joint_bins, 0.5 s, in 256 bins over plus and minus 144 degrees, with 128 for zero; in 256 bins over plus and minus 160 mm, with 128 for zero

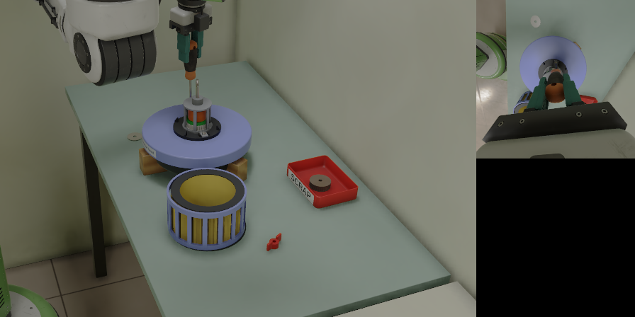R joints -138 90 94 84 -88 -87 82, 290 530 280, -4 2 -100, 49 87 0, 30. Torso joints 479. Base. Camera 760 -981 998, -18 82 -54, 97 24 3

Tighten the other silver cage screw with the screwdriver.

127 128 128 129 128 129 161 58 125 128 128 128
